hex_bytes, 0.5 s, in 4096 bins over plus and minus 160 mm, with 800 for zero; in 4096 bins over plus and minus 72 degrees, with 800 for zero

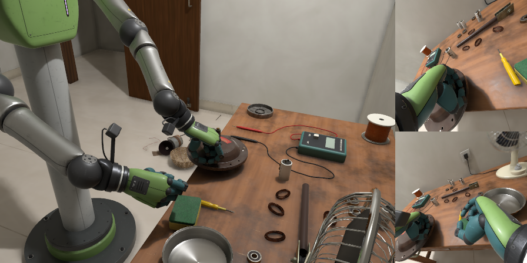R -42 497 618, 53 50 68, 80 -3 -60, 5, tips 18 33 107, 18 61 108, 6 44 74, -10 40 66, -22 39 59. L 40 552 768, 9 100 -1, -99 9 8, 0, tips 17 -35 106, 19 -54 108, 6 -43 71, -9 -40 63, -21 -39 56. Camera 1318, 1 50 87, 100 -1 0

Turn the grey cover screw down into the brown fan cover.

7FE8007FC800800800F3280080080080080080080080080080080080080080080081C7F97F5809850BC8FFF8007F17FF8008008008008017C27F58037CD7F87F47DC
